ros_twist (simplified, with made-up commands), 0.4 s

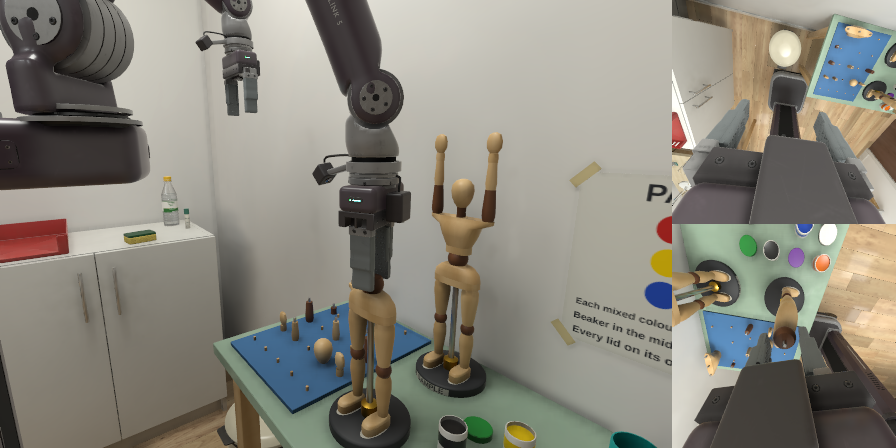R 345 -421 232, 1 0 -100, -93 -35 -1, 41. L 401 103 490, 0 0 -100, 0 -100 0, 94. Base. Camera 24 -757 400, 60 77 -21, 79 -61 0

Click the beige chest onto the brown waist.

right_twist: {linear: {x: 0.100, y: 0.112, z: 0.072}, angular: {x: -0.01, y: -0.03, z: -0.16}}
right_gripper: {position: 0.049}
left_twist: {linear: {x: -0.001, y: 0.001, z: 0.000}, angular: {x: 0.00, y: 0.00, z: 0.00}}
left_gripper: {position: 0.094}
cmd_vel: {linear: {x: 0.000, y: 0.000}, angular: {z: 0.000}}
